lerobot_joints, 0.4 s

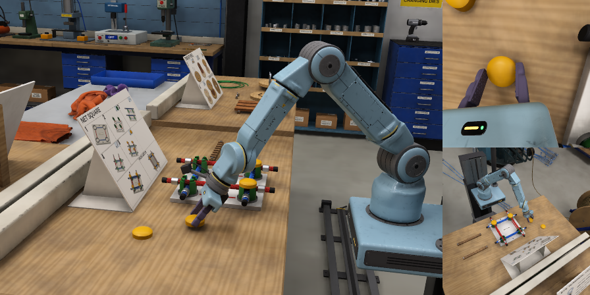R joints -25 41 -2 106 71 -5 120, 626 229 28, 55 15 -82, 25 -97 0, 51. Torso joints 522. Camera 388 1427 616, 14 -94 -31, -99 -16 4
{"j1.pos": -25.1, "j2.pos": 40.7, "j3.pos": -2.2, "j4.pos": 106.4, "j5.pos": 70.8, "j6.pos": -4.7, "j7.pos": 120.0, "grip.pos": 70, "t1.pos": 522.3}

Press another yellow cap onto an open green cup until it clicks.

{"j1.pos": -32.7, "j2.pos": 35.8, "j3.pos": -21.2, "j4.pos": 108.0, "j5.pos": 67.1, "j6.pos": 10.0, "j7.pos": 118.1, "grip.pos": 58, "t1.pos": 522.3}
